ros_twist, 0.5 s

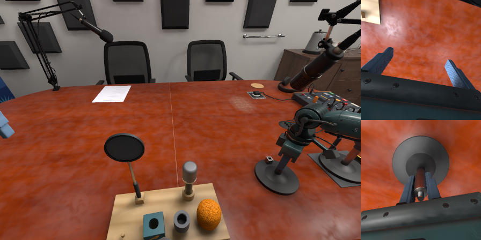R 438 -402 75, 0 0 -100, -64 77 0, 21. L 401 399 314, 0 0 -100, 0 100 0, 110. Base. Camera 117 -8 525, 81 -7 -58, -9 -100 0

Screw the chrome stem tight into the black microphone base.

right_twist: {linear: {x: 0.000, y: 0.000, z: -0.002}, angular: {x: 0.00, y: 0.01, z: 0.24}}
right_gripper: {position: 0.036}
left_twist: {linear: {x: 0.000, y: 0.000, z: 0.000}, angular: {x: 0.00, y: 0.00, z: 0.00}}
left_gripper: {position: 0.110}
cmd_vel: {linear: {x: 0.000, y: 0.000}, angular: {z: 0.000}}
